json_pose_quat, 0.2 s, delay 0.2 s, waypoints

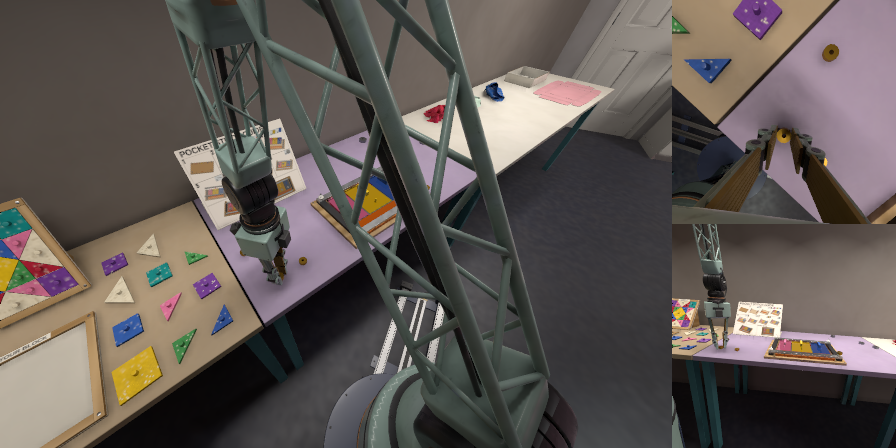R 485 275 39, 0 0 -100, 89 -47 0, 27. Base. Head -13 48. Camera 58 192 705, 66 -15 -74, -23 -97 0
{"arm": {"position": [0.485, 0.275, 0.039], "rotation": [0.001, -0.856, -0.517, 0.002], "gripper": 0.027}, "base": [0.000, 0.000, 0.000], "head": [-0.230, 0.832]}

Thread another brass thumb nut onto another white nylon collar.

{"arm": {"position": [0.502, 0.224, 0.098], "rotation": [0.001, -0.753, -0.658, -0.001], "gripper": 0.019}, "head": [-0.223, 0.834]}
